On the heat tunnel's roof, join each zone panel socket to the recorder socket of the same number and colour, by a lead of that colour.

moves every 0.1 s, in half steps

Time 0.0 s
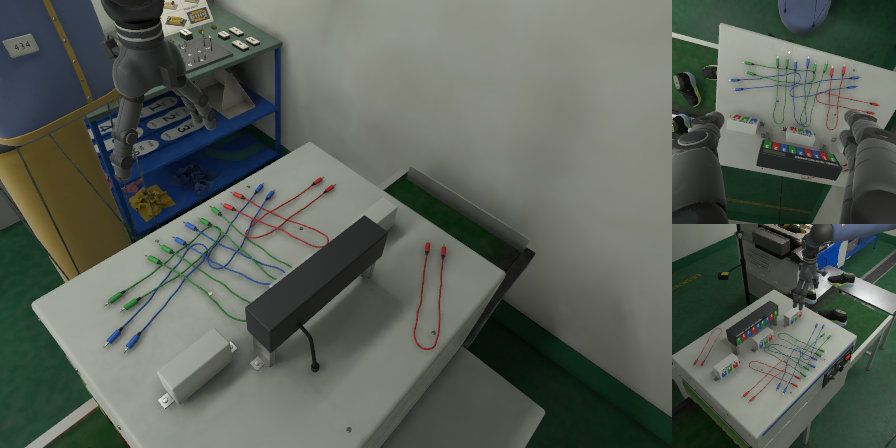C548 R440627402500600500555500584152t500408677i515590678m485590678e328530398

R498498504
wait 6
R500496504
hold
Rt500501500i500499500m500499500
R498500506t500509500i500491500m500491500
R498502506t500512500i500488500m500488500
R498502504t500511499i500489499m500489499
Rt500508499i500490499m500490499
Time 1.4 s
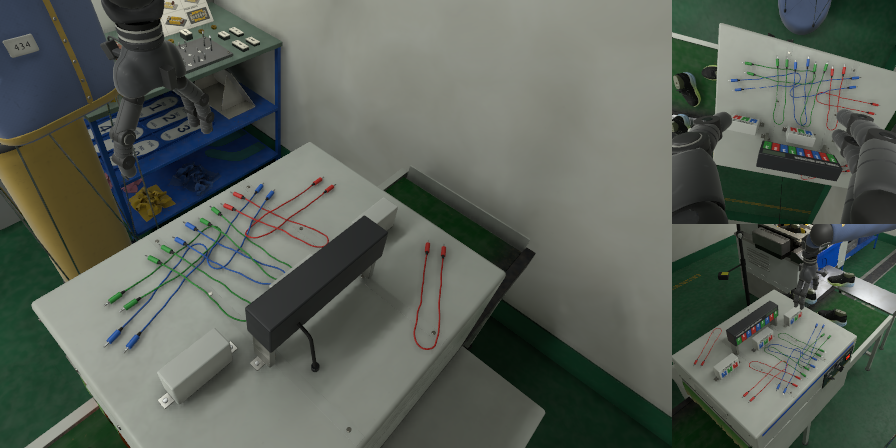C548 R440627402500600500555500584136t500420677i515578678m485578678e328530398

Rt500507500i500489500m500489500
Rt500506500i500488500m500488500
Rt500506500i500488500m500488500
Rt500507500i500488500m500488500
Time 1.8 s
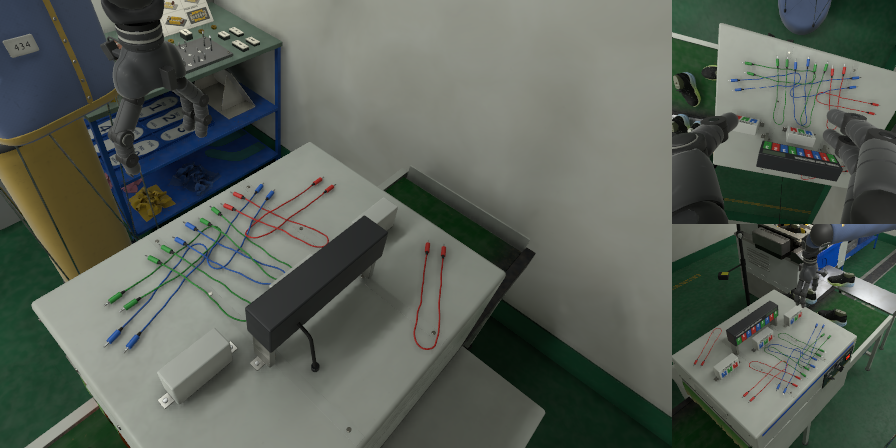C548 R440627402500600500555500584114t500428677i515564678m485564678e328530398

Rt500508500i500488500m500488500
R500494508t500508500i500488500m500488500
Rt500509500i500488498m500488498
Rt500509500i500488493m500488493
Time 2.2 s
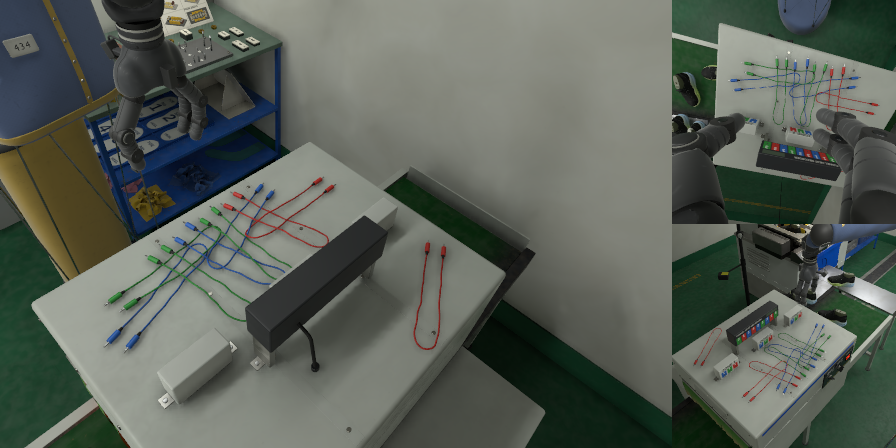C548 R440627402500600500555500584090t500438677i515550678m485550678e328530398

Rt500510500i500488487m500488487
Rt500510500i500487485m500487485
Rt500510498i500489489m500489489
Rt500512490i500496494m500496494
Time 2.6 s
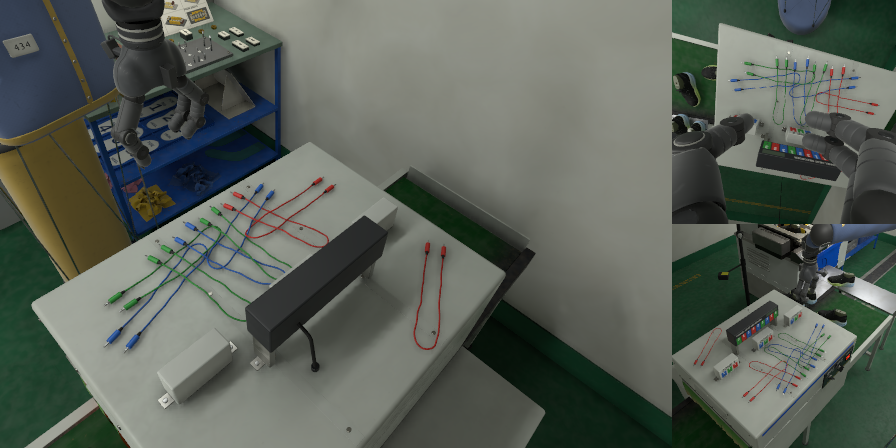C548 R440627402500600500555500584064t500448677i515535663m485535663e328530398

Rt500512485i500498498m500498498
Rt500511485i500497500m500497500
Rt500510491i500497500m500497500
R498498506t500506499i500499500m500499500
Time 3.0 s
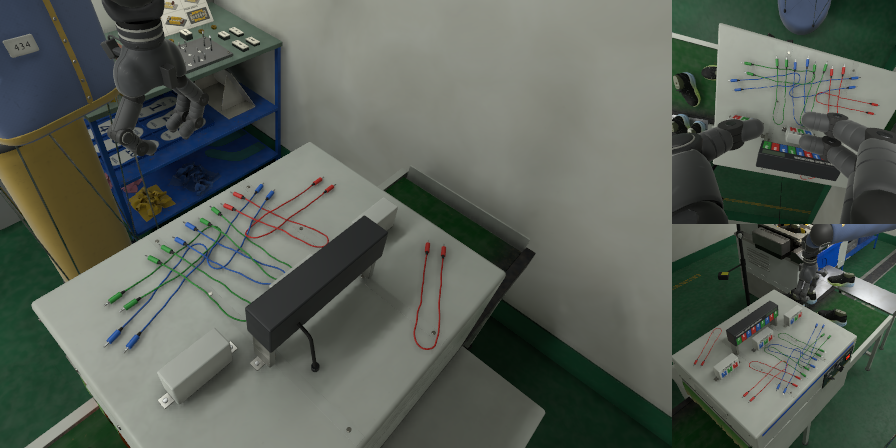C548 R440627402500600500555500584042t500465660i515529660m485529660e328530398

Ri500494498m500494498e506498492
R498498504t500497500i500499500m500499500e506492488
Rt500500497e508488484
Rt500502498i500502501m500502501e510488482
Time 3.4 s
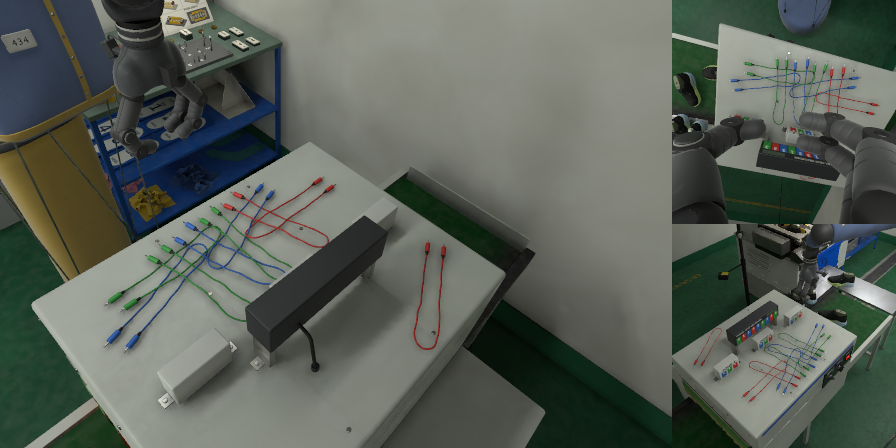C548 R440627402500600500555500584038t500467660i515527660m485527660e328528397

Re509484480
Re509484480
Rt500501500e508484482
Re508488484
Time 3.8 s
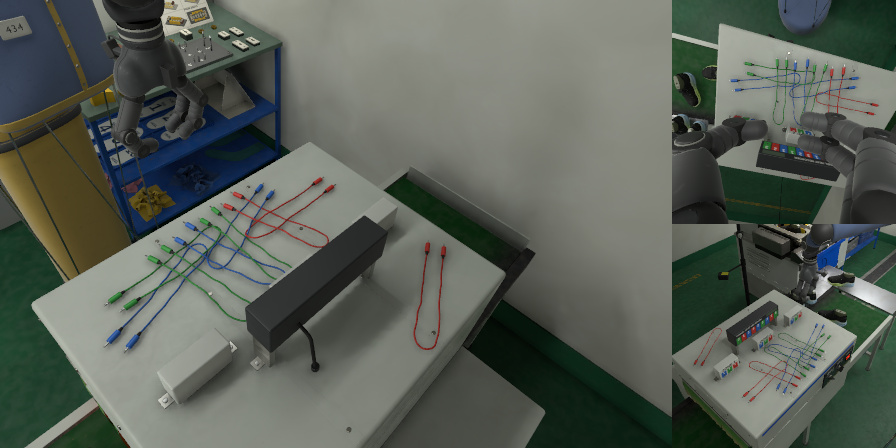C548 R440627402500600500555500584036t500469659i515528660m485528660e329523393

Re508492488
R500496504e506496492
Re506500494
hold
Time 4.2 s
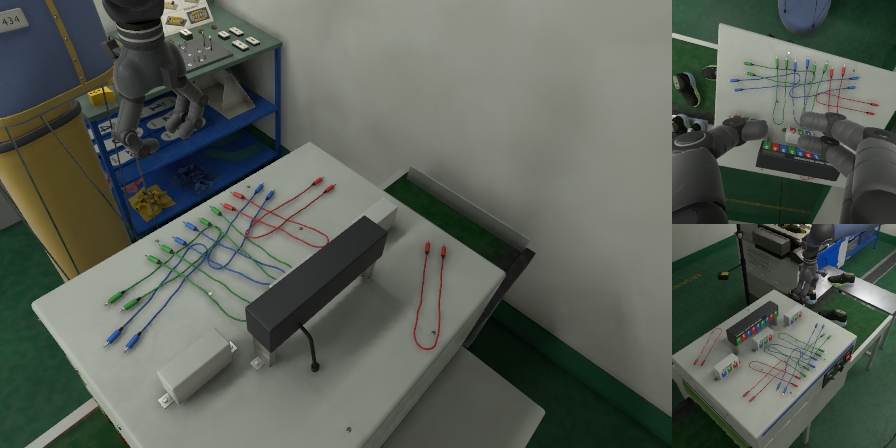C548 R440627402500600500555500584036t500470659i515528660m485528660e330521392

hold
R498496504
hold
hold
B503503499
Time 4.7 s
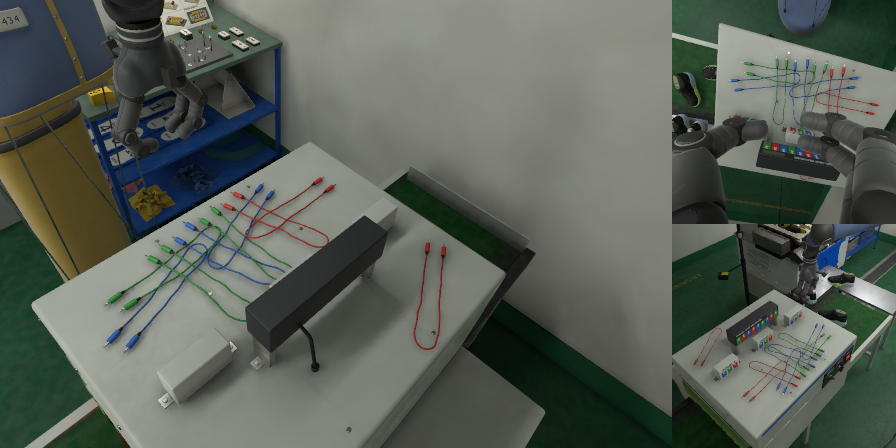C548 R440627402500600500555500584036t500470659i515528660m485528660e330521392

B508509497
B516516493
B523523491
B530530488
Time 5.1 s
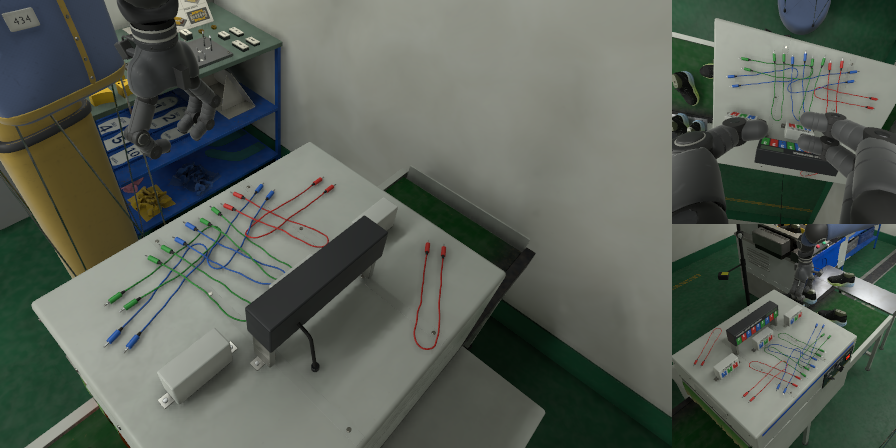C548 R447627401500600500556500583036t500470659i515528660m485528660e336521393

B535536486
B540540484
B544544483
B546547482
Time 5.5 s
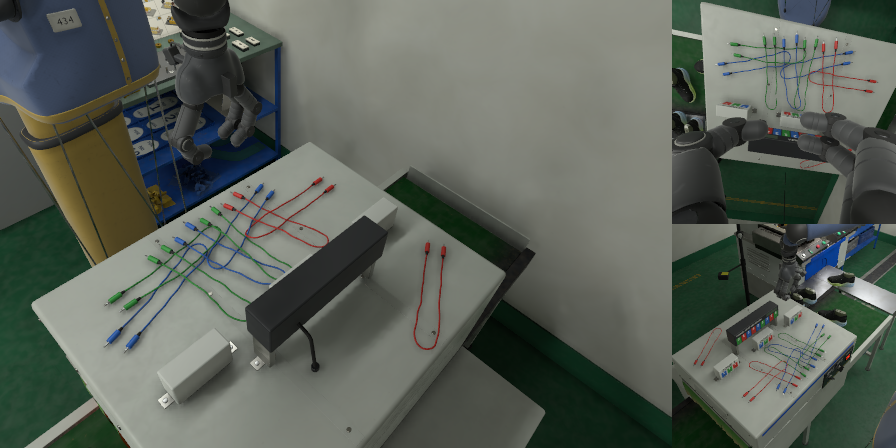C548 R464627399500600500560500580036t500470659i515528660m485528660e352521396

B547548481
B548548481
B547547482
B545545483
